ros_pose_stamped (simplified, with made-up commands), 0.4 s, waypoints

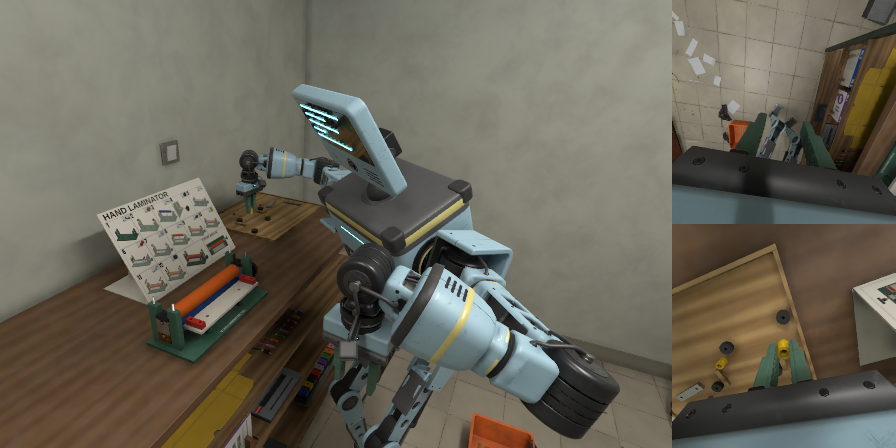R 217 -714 111, 0 -1 -100, 86 51 0, 15. L 380 338 222, 0 0 -100, 51 -86 0, 48. Base. Camera 671 725 719, -47 -78 -41, -87 50 5
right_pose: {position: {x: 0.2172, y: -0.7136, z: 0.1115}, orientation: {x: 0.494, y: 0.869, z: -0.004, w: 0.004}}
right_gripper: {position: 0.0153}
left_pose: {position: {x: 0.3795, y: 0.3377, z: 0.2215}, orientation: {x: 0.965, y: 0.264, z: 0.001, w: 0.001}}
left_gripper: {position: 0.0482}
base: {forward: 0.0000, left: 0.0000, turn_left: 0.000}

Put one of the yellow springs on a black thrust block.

right_pose: {position: {x: 0.3222, y: -0.6351, z: 0.1803}, orientation: {x: 0.487, y: 0.874, z: -0.001, w: 0.003}}
right_gripper: {position: 0.0000}
left_pose: {position: {x: 0.3797, y: 0.3378, z: 0.2206}, orientation: {x: 0.965, y: 0.264, z: 0.000, w: 0.000}}
base: {forward: -0.0001, left: -0.0001, turn_left: 0.000}
